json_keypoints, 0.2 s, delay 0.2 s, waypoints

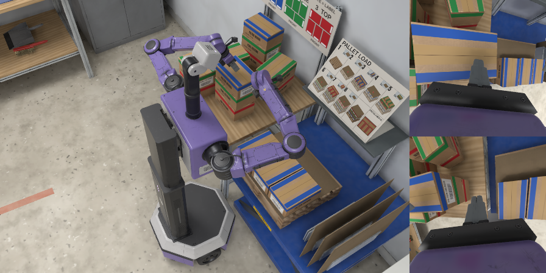R 444 56 336, 31 26 -92, 15 -96 -22, 0. L 425 289 334, 49 -21 -84, -6 -98 21, 0. Base. Camera -346 -963 1705, 25 54 -80, 90 -44 -2
{"right": {"points": [406.7, 25.0, 445.8, 442.4, 65.7, 338.2, 445.4, 46.4, 333.7]}, "left": {"points": [365.6, 314.7, 435.2, 424.2, 279.4, 336.0, 425.3, 298.9, 331.8]}, "base": [0.0, 0.0, 0.000]}

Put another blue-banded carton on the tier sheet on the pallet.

{"right": {"points": [417.6, 131.2, 443.0, 452.2, 175.8, 336.4, 456.7, 151.9, 330.7]}, "left": {"points": [350.9, 428.9, 425.2, 421.7, 398.0, 332.8, 422.4, 418.1, 328.9]}}
